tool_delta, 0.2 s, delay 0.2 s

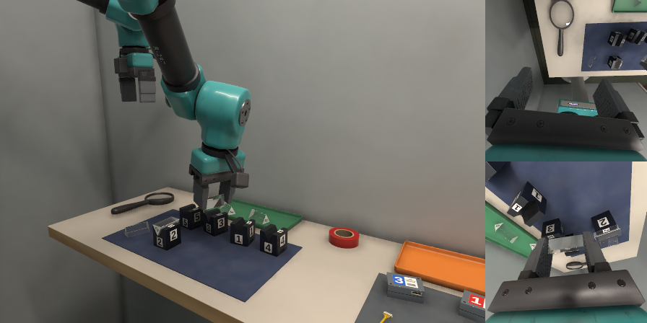R -60 214 617, -16 97 20, -81 -1 -59, 49. L -268 19 831, 0 100 0, 68 0 -73, 94. Camera 316, 0 22 98, 100 0 0

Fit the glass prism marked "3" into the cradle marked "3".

R488476505498468495495
